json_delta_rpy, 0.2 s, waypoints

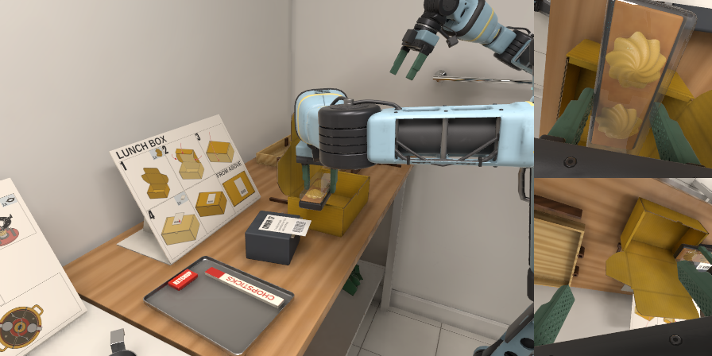R 447 -288 1237, 33 27 -90, -64 77 0, 110. L 526 66 980, 2 -13 -99, 98 21 -1, 59. Base. Camera 114 882 1381, 54 -75 -38, -82 -58 -2

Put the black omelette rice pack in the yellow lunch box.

{"right": {"position": {"x": -0.1, "y": -0.1, "z": -0.2}}, "left": {"position": {"x": 3.5, "y": -51.8, "z": -3.4}, "rotation": {"roll": 0.0, "pitch": -0.1, "yaw": -3.7}, "grip": 0.45}, "base": {"forward": 0.0, "left": -0.1, "turn_left": 0.0}}
